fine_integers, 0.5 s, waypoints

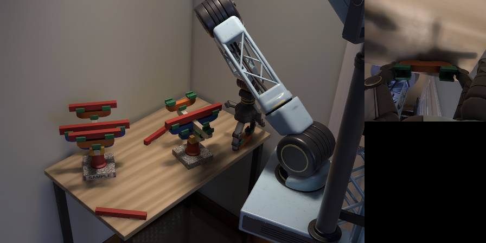R 383 -418 35, 0 0 -100, -13 -99 0, 129, tips 0 -77 176, 30 124 158, 0 76 177, -30 123 159. Camera -102 1186 1226, 36 -74 -56, -89 -45 1
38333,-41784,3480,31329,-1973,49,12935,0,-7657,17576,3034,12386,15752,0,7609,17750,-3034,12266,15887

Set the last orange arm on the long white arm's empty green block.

38236,-40392,11709,31301,-2244,78,11155,0,-5093,17814,3034,10924,16908,0,3367,17767,-3034,10951,16866
